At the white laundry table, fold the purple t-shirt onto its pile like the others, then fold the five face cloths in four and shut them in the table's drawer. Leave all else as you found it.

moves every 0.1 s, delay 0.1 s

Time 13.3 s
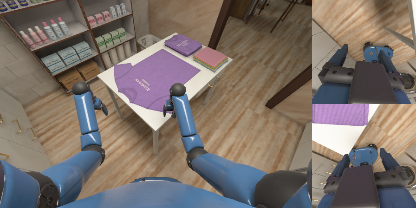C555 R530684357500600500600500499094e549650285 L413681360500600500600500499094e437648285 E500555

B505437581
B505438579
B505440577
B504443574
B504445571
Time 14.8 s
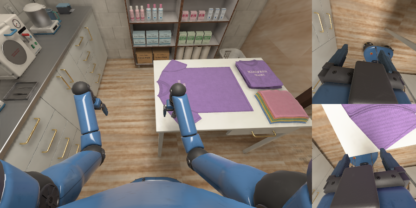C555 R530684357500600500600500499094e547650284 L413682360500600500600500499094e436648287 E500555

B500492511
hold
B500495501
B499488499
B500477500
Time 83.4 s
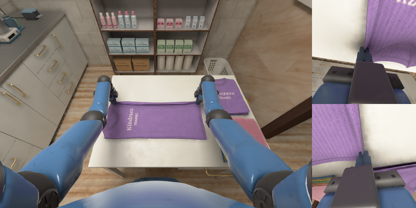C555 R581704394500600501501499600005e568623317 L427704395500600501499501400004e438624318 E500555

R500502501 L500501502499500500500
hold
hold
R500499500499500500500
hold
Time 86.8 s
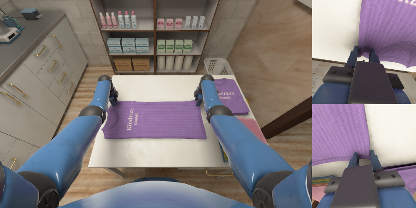C555 R581704394500600501501499600036e568622318 L427704396500600501499501400036e438622319 E500555

R500498503503500500500 L500497504503500500500
R500498505503500500500 L500498505503500500500
R500497508504500500500 L500497508504500500500
R500496511505500500500 L500497510505500500500
R500496511505500500500 L500496511505500500500
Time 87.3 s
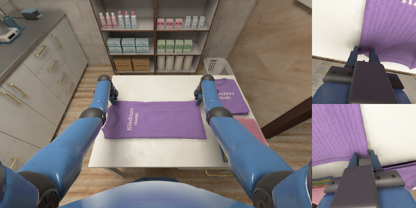C555 R581703397500600507501493600036e568623317 L427703399500600507499507400036e438624318 E500555

R500495511505500500500 L500495511505500500500
R500495511505500500500 L500495511505500500500
R500495510505500500500 L500495510505500500500
R500494508504500500500 L500494508504500500500
R500492505503500500503 L500492506503500500504
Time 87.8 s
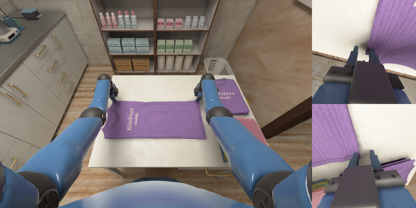C555 R581701403500599516501484599036e568623317 L427701405500599516499516401036e438624318 E500555

R500489504502500500500 L500489504502500500500
R500486503502500500512 L500486503502500500512
R500482503 L500483502
R500481502501500500518 L500481502501500500520
R500481502501500500500 L500480502
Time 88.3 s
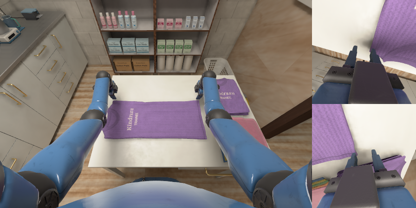C555 R581693406501598520501480598055e567625316 L427693407500598520499520402054e438625317 E500555

R500485501501500500504 L500484501501500500504
R500488501 L500488501
R500493501 L500493501
R500497501
R500499500
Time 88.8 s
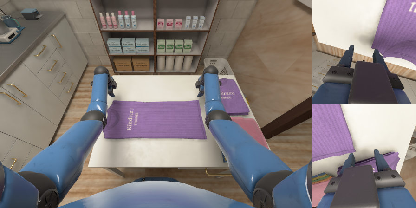C555 R581687406501598521501479598060e567626315 L427687408500598521499521402060e438626317 E500555

hold
hold
B499498503
B497494512
B495487525
B494480538
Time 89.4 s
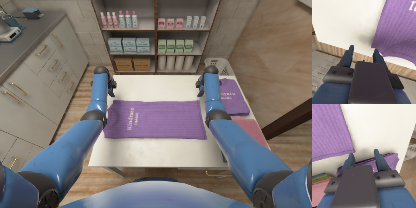C555 R581687406501598521501479598060e567626315 L428687408500598521499521402060e438626315 E500555

B492473550
B490468559
B489465566
B490463570
B490461573
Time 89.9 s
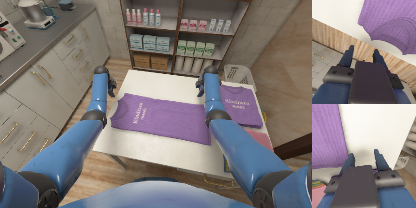C555 R581687406501598521501479598060e567626316 L427687408500598521499521402060e438626314 E500555

B489461574
B489462571
B490465566
B491469559
B492474550
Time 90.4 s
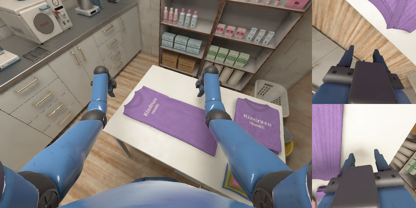C555 R581686406501598521501479598060e567626316 L427686408500598521499521402060e437626315 E500555

B494480539
B496487527
B498494514
hold
hold
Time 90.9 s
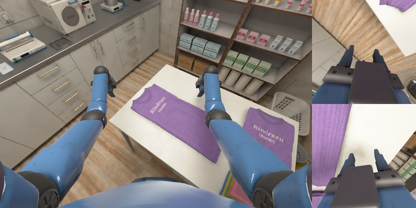C555 R581687406501598521501479598060e567626315 L427687408500598521499521402060e438626317 E500555

hold
hold
hold
R500500499500499500500 L503499498500499500500
R499500499499498501500 L506500496500498500500
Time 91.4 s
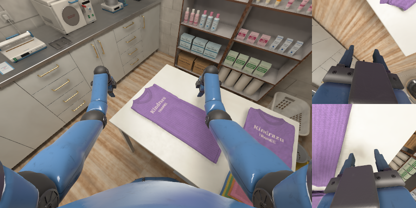C555 R581687406501598521501479598060e567626315 L427687408500598521499521402060e438626316 E500555

R497500499499497501500 L511501493499497500500
R496500498499495500500 L516501490499495500503
R495501497499493500500 L521500487499494500500
R494501497499493500503 L525501484498493500500
R494501496498492499500 L530501482498491500500
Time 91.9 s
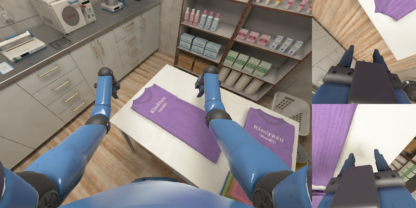C555 R579687405498598519492481598060e567625315 L436687403499598519508519402062e444632311 E500555

R493501496498490499504 L533502480498490500500
R492501496498489500500 L536503478497490500500
R491502495497489500500 L539502476497489499504
R490502495497488499500 L541502474497488499500
R490502495498488499504 L542503473497487499500
